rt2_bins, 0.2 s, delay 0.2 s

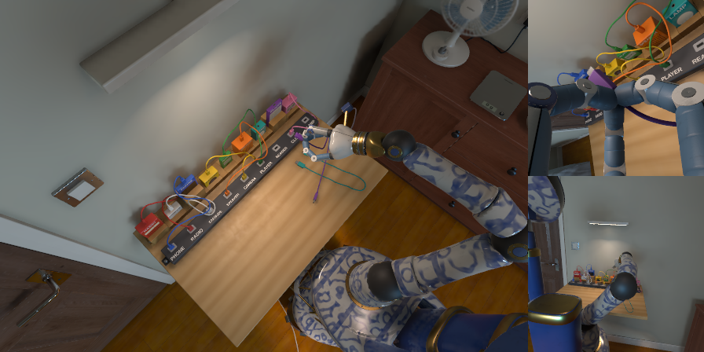R 487 -101 278, 82 31 -48, -45 -17 -88, 0, tips 0 -7 131, 8 3 134, -8 3 134. Base. Camera 276 297 1052, 26 -29 -92, -73 -68 0

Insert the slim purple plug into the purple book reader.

0 145 119 132 81 137 128 219 128 128 128 128 128 128 128 128 128 128 128 128
